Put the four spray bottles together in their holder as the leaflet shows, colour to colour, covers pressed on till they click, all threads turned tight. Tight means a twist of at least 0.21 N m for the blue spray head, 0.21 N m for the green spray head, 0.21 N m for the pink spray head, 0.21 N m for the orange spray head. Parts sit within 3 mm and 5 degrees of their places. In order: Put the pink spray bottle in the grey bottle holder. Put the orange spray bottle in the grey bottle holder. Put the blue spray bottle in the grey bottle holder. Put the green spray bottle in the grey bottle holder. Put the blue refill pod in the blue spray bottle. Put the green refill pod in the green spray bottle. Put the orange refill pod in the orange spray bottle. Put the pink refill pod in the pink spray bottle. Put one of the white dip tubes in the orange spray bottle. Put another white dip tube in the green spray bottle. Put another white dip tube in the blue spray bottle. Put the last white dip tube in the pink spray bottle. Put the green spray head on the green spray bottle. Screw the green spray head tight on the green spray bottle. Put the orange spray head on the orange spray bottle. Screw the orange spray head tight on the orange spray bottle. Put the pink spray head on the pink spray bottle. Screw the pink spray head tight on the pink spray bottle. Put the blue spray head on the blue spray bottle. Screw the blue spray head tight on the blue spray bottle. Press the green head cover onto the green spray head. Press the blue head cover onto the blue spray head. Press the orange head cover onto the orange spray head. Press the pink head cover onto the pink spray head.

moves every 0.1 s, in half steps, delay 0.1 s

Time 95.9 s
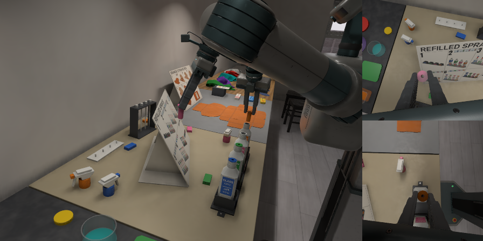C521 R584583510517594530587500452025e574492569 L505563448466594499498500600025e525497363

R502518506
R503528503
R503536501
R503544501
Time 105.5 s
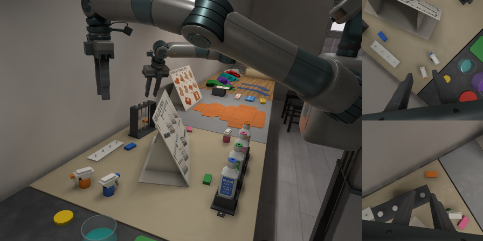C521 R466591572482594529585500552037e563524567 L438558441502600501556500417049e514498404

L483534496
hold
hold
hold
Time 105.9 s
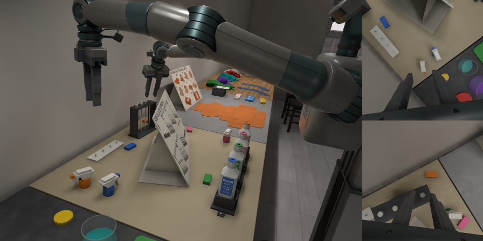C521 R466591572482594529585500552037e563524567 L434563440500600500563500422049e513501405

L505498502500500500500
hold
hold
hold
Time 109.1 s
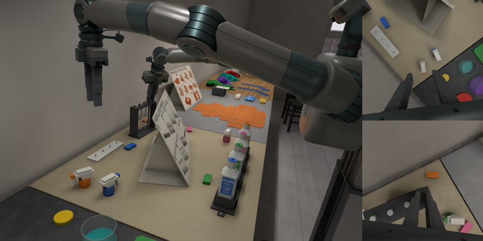C521 R465598574481594529584500554013e563528567 L435563441500600500563500422049e513501405

R504428500
R503380501
R504346500
R504326500
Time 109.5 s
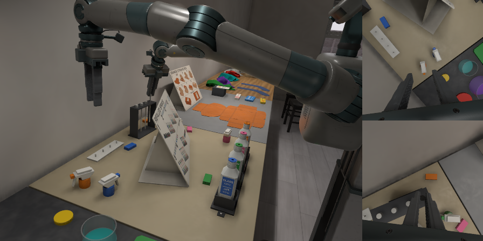C521 R465584574481594530584500554013e563521567 L435563441500600500563500422049e513501405

R506318498
R507316497
R513316494499502498500
R529320487500508500500
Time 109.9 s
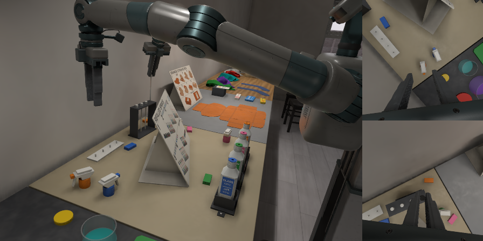C521 R465556574481594529584500554013e563507559 L435563441500600500563500422049e513501405

R551330478500516500500
R575362466500524500500
R593396458500530500500
R606430452500534500500
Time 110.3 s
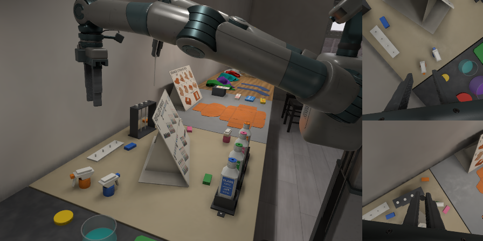C521 R473533569484594531589500545013e567494556 L435563441500600500563500422049e513501405

R621460446500540500500e554452564
R634482438500546500500e560444559
R649502427499552498500e572426547
R662518422497556499500e575414533
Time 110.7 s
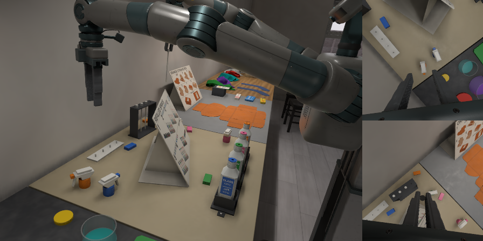C521 R492528560490593534597501525013e577484567 L435563441500600500563500422049e513501405

R672530418497558497500e574412521
R675536416497560497500e565428516
R677536416497562497500e556446513
R674536414497562497500e547458513
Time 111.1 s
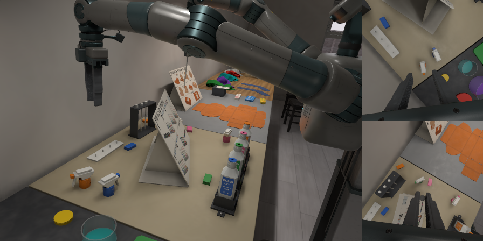C521 R517532547501594535600501495013e588471570 L435563441500600500563500422049e513501405

R674536414497562497500e543464508
R674534414497562497500e540464502
R674534413499562498500e539464499
R673532411499560498500e538462492
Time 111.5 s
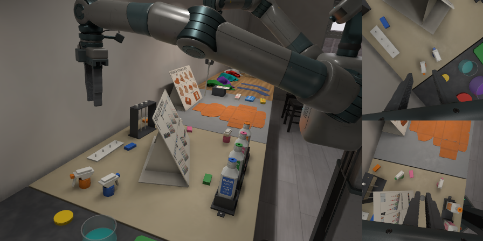C521 R542538534511594533593501464013e596464571 L435563441500600500563500422049e513502406

R673534411499560498500e537460489
R673534411497560499500e538460486
R669538412497560497500e528472490
R662542415497558497500
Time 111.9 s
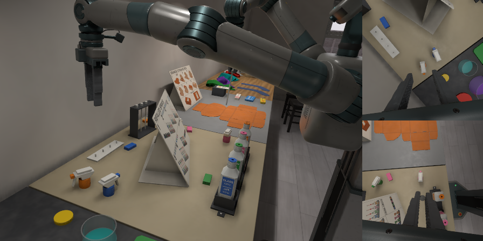C521 R568543521520594528578502437013e603457569 L435563441500600500563500422049e513502406

R628554432497546497500
R590564455497532499500
R550556474
R526538489
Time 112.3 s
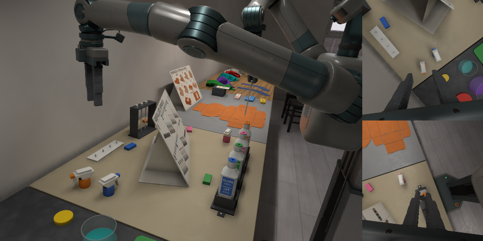C521 R584551512525594523564501423013e603456566 L435563441500600500563500422049e513502406

R511518495499504498500
hold
hold
hold
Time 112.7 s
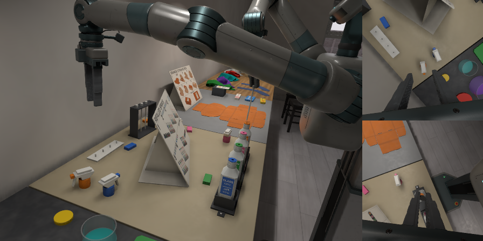C521 R585553511527594522563501422013e602456566 L435563441500600500563500422049e513502406

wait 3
R501500502
hold
hold
R503498501
hold
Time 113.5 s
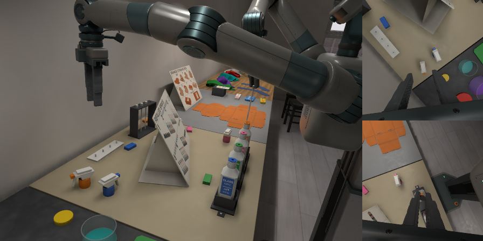C521 R584553511527594522563500422013e602456566 L435563441500600500563500422049e513502406

hold
R504502500501500497500
R507508501
R507514501503500497500
R506518499
R504522500
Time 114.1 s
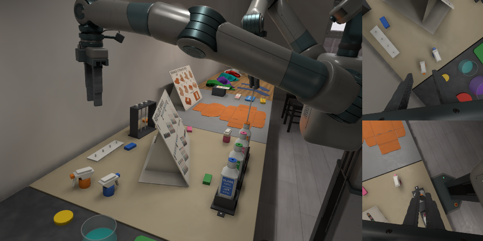C521 R585555511528593523563500422013e600457565 L435563441500600500563500422049e513502406

R504524500
hold
R503512501
R503504501
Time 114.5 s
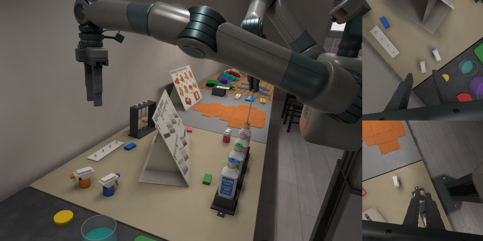C521 R585558511528593523563500422013e598458565 L435563441500600500563500422049e513502406

hold
hold
R503530501e481512497
R503564501e465524493
R503602501e442542488
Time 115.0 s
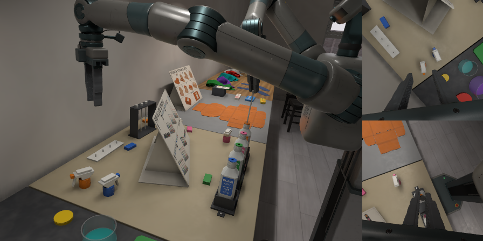C521 R585560511528593523562500422013e596459564 L435563441500600500563500422049e513502406

R503624501e428556483
R503636501e421566479
R504636500e421572477
R504620500498500501500e430566480
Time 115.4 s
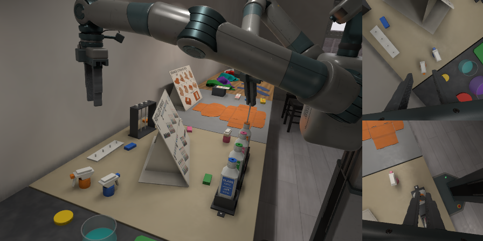C521 R585579511529593523562500422013e585468561 L435563441500600500563500422049e513502406

R504594500
R504560500
hold
hold
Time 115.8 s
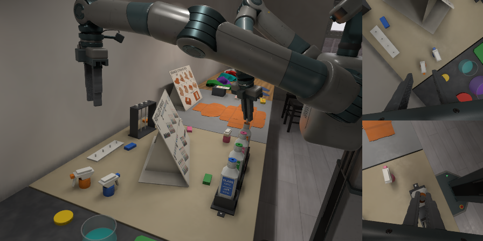C521 R585593511529593523562500422013e578475558 L435563441500600500563500422049e513501406

hold
hold
R503498501500500500515
hold
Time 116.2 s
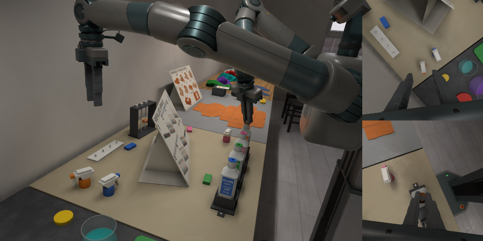C521 R585594511529593523562500422013e578475558 L435563441500600500563500422049e513501406

hold
hold
R503494501
R503466501
R500430504
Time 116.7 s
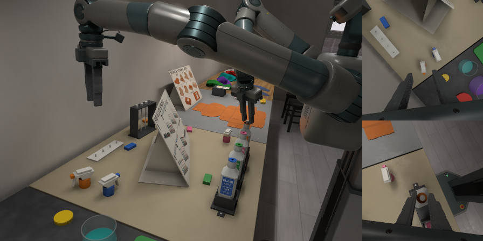C521 R585594511529593523562500422028e579475558 L435563441500600500563500422049e513501406

R487388516499500503500
R469364535497502503500
R440374563494502507500e591462581
R411404588493504509503e578490591
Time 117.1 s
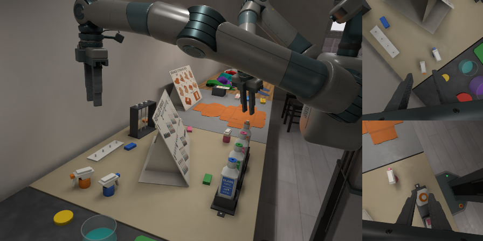C521 R582578514527594522562500422028e590467567 L435563441500600500563500422049e513501406

R389448611491504510500e555520592
R374486622492504512500e533544588
R366512625492504512500e513558577
R361524623493504514500e499566564
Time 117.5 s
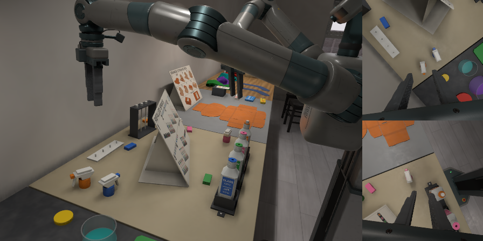C521 R565570529523596516560499420031e598471581 L435563441500600500563500422049e513502406

R355530614491504515500e486568549
R348532607492504517500e473568533
R341532596492504517500e458570518
R335532586492504517503e444572502
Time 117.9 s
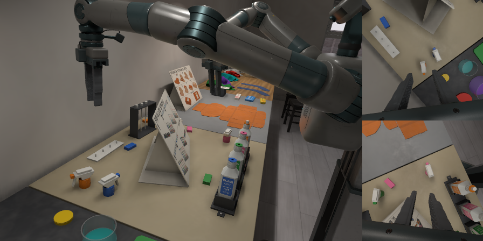C521 R543574546517598511559499419031e595480587 L435563441500600500563500422049e513501406

R328532576492504517500e431576486
R324532567494504516500
R321532559494504516500
R322532552494504516500
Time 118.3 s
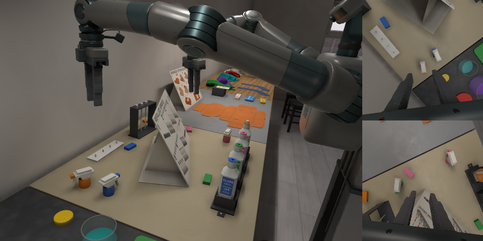C521 R516579558510599505557499418034e585492585 L435563441500600500563500422049e513501405

R330536545492504517500
R343540541494504516500
R376550531495502513500
R415562521498502510500
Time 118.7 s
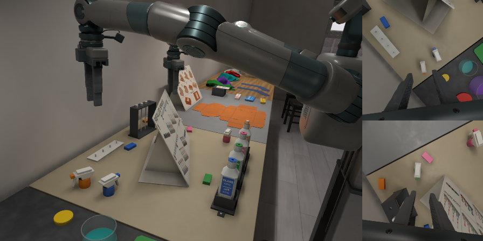C521 R490584565504600501555498416034e571506575 L435563441500600500563500422049e513501405

R455556511
R480538504
R494518501
hold
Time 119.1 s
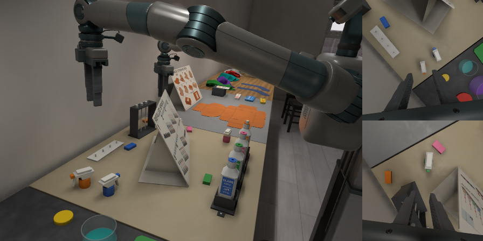C521 R482592567501600500554499416034e567513571 L435563441500600500563500422049e513501405

hold
R502500499501500502500
hold
hold
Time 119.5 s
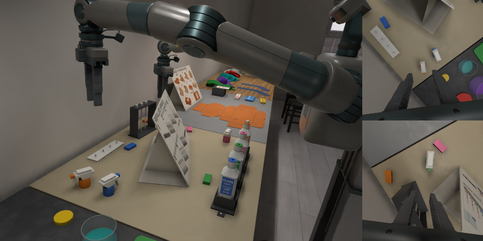C521 R482592567500600500554500416034e567514571 L435563441500600500563500422049e513501405

hold
B504504500
B514514500
B525526500
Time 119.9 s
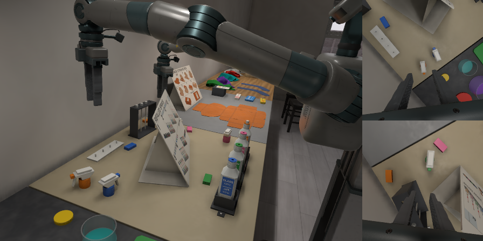C521 R480592567499600500554500416034e564514570 L434562440500600500563500422049e511501404

B533535500
B536538500
B533535500
B524525500
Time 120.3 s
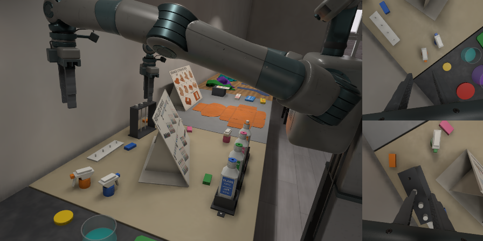C521 R459593557501600500554500416034e546514561 L412565431501600500563500422049e492502396

R518490506 B511512500
hold
hold
hold
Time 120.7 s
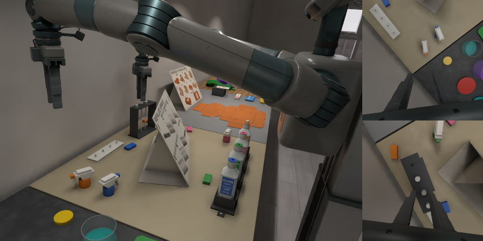C521 R458591556500600500554500416034e543513561 L411562430500600500562500422049e489500393

hold
hold
hold
hold
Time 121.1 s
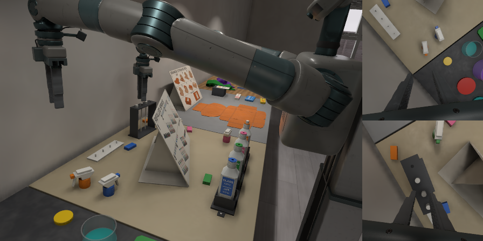C521 R456593555500600500554500416034e542514559 L409564429500600500563500422049e489502394

hold
hold
hold
hold
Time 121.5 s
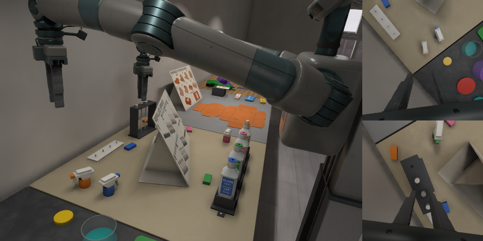C521 R457592556500600500554500416034e542513559 L410563429500600500563500422049e489501394

hold
hold
R507512497
R508526494
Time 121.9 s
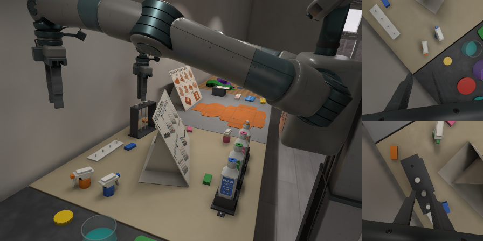C521 R457592555500600500554500416034e542513559 L410563429500600500563500422049e489501394

R508538494
R507538495
R506528498
hold
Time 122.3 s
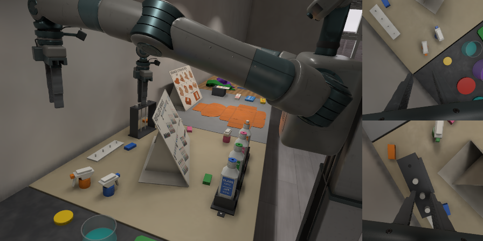C521 R457598555500600500554500416034e542516560 L410563429500600500563500422049e489501394

R504504500
hold
hold
R504498500500500500478
hold
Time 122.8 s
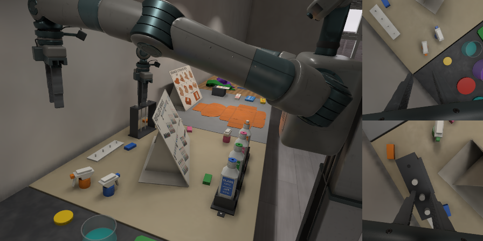C521 R457599555500600500554500416034e542516560 L410563429500600500563500422049e489501394

hold
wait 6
R506496498
hold
hold
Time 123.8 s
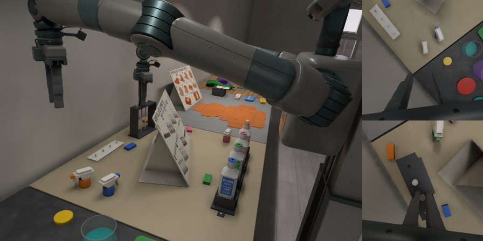C521 R458599555500600500554500416014e542516560 L410563429500600500563500422049e489501394

hold
R504464500
R504426500
R503378501
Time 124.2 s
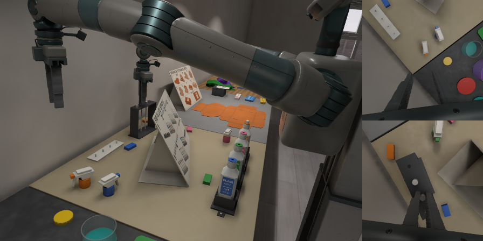C521 R457595554500600500554500416014e543514560 L410563429500600500563500422049e489501394

R504346500
R504324500
R506316499
R506314499
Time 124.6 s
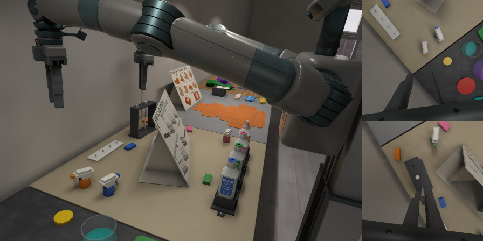C521 R457571555500600500554500416014e544503557 L410563429500600500563500422049e489501394

R510314498500498500500
R527316497500494500500
R546324496500488500500
R569356494500482500500
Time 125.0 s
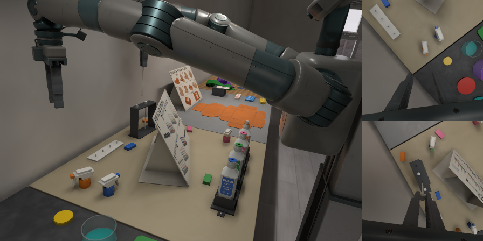C521 R459543554500600500556500417014e544493549 L410563429500600500563500422049e489501394

R586390493500478500500e563420540
R595420494500474500500e579424562
R608444493500470500500
R623464488499466498500
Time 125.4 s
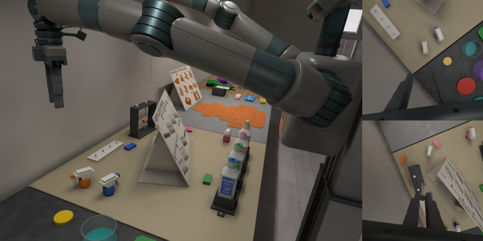C521 R472528553499600501567501425014e556480557 L410563429500600500563500422049e489501394

R639478484499460498500
R657492476497454499500
R669502462497448499500e623480600
R674512443497440499500e613488586
